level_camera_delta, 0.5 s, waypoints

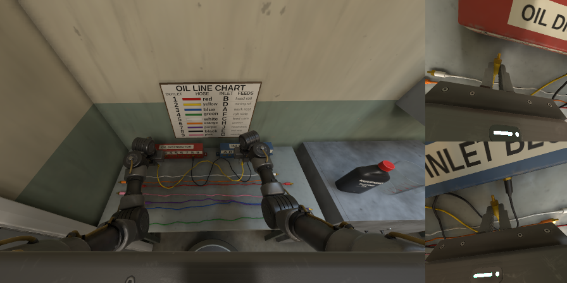R 167 725 444, 0 100 3, 100 0 2, 12. L -305 723 434, 0 99 16, 100 0 2, 12. Base. Head 0 50. Camera 771, 0 77 64, 100 0 0

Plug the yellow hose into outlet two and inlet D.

R500507519501501500488 L499507518501500500488 B500500500
